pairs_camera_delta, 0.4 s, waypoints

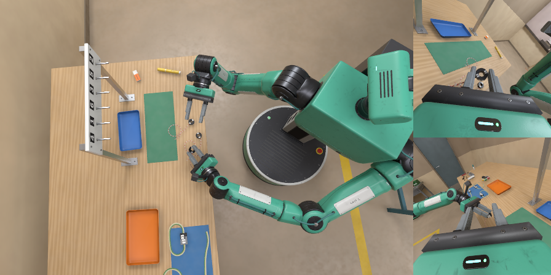R -49 -75 1002, -22 97 10, -95 -24 22, 46. L -62 59 1117, -54 -66 52, 61 -73 -29, 29. Camera 1261, 0 -19 -98

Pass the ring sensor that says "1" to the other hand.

R: position x=-3 y=+8 z=+12 rotation rx=+0.5 ry=+0.1 rz=+0.2 | L: position x=-11 y=-14 z=-50 rotation rx=+14.3 ry=+7.3 rz=-3.0 grip=-10
